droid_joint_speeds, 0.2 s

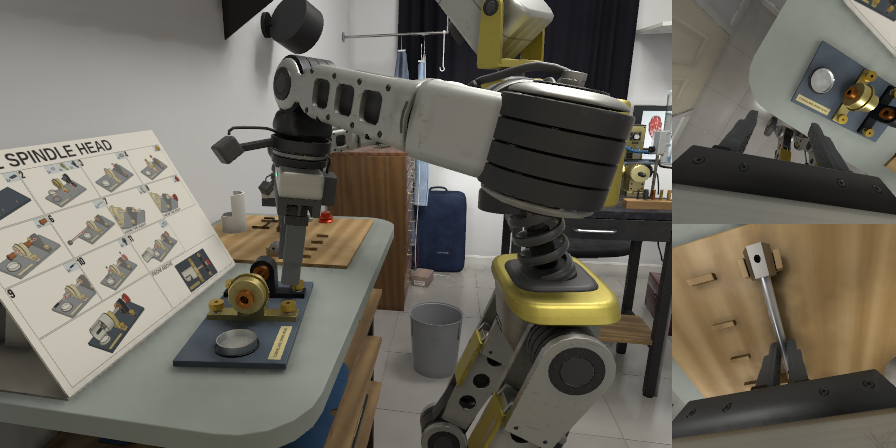R joints 76 47 -84 88 -100 86 -44, 492 -261 895, 0 -3 -100, 100 -9 0, 11. L joints 95 81 -83 128 -88 93 63, 352 319 1030, 15 0 -99, 28 -96 4, 71. Torso joints 426. Base. Camera 216 874 1229, 13 -96 -26, -99 -13 -2

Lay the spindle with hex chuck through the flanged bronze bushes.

[0.15, -0.08, 0.08, 0.02, 0.15, 0.23, 0.07, 1.00, -0.03, -0.47, 0.03, -0.43, 0.27, 0.06, 0.66, 0.63, 0.000, 0.000, 0.000, 0.00]
